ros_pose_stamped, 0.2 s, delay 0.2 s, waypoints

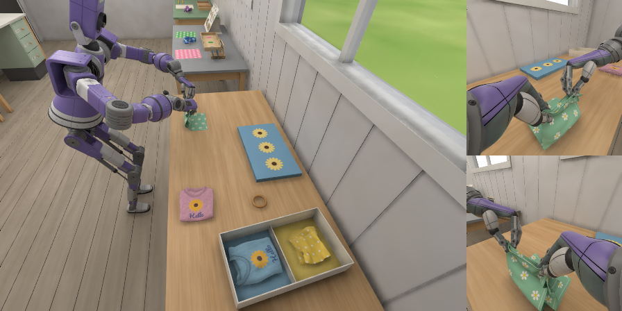R 508 -69 118, -11 52 -85, 92 38 11, 0, tips 12 43 125, 21 49 125, 3 54 126, -12 47 122. L 501 38 127, -14 -52 -85, -91 40 -10, 0, tips 16 -37 126, 21 -51 126, 8 -48 126, -13 -47 121. Base. Camera 559 -1203 841, 14 70 -70, 99 -16 4
right_pose: {position: {x: 0.5076, y: -0.0687, z: 0.1182}, orientation: {x: -0.521, y: -0.807, z: -0.195, w: 0.196}}
right_gripper: {position: 0.0000}
right_thumb: {thumb_x: 0.0121, thumb_y: 0.0426, thumb_z: 0.1250}
right_index: {index_x: 0.0210, index_y: 0.0491, index_z: 0.1252}
right_middle: {middle_x: 0.0028, middle_y: 0.0543, middle_z: 0.1262}
right_ring: {ring_x: -0.0121, ring_y: 0.0468, ring_z: 0.1220}
left_pose: {position: {x: 0.5014, y: 0.0384, z: 0.1274}, orientation: {x: 0.512, y: -0.813, z: 0.190, w: 0.202}}
left_gripper: {position: 0.0000}
left_thumb: {thumb_x: 0.0159, thumb_y: -0.0368, thumb_z: 0.1255}
left_index: {index_x: 0.0209, index_y: -0.0507, index_z: 0.1257}
left_middle: {middle_x: 0.0080, middle_y: -0.0483, middle_z: 0.1258}
left_ring: {ring_x: -0.0128, ring_y: -0.0469, ring_z: 0.1214}
base: {forward: 0.0000, left: 0.0000, turn_left: 0.000}

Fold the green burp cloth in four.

right_pose: {position: {x: 0.5134, y: -0.0687, z: 0.1160}, orientation: {x: -0.529, y: -0.807, z: -0.180, w: 0.190}}
right_thumb: {thumb_x: 0.0193, thumb_y: 0.0767, thumb_z: 0.1084}
right_index: {index_x: 0.0192, index_y: 0.0310, index_z: 0.1161}
right_middle: {middle_x: 0.0050, middle_y: 0.0424, middle_z: 0.1205}
right_ring: {ring_x: -0.0121, ring_y: 0.0467, ring_z: 0.1219}
left_pose: {position: {x: 0.5079, y: 0.0391, z: 0.1251}, orientation: {x: 0.523, y: -0.810, z: 0.174, w: 0.199}}
left_thumb: {thumb_x: 0.0190, thumb_y: -0.0722, thumb_z: 0.1080}
left_index: {index_x: 0.0190, index_y: -0.0305, index_z: 0.1160}
left_middle: {middle_x: 0.0047, middle_y: -0.0371, middle_z: 0.1198}
left_ring: {ring_x: -0.0127, ring_y: -0.0473, ring_z: 0.1214}
base: {forward: 0.0008, left: 0.0000, turn_left: 0.000}
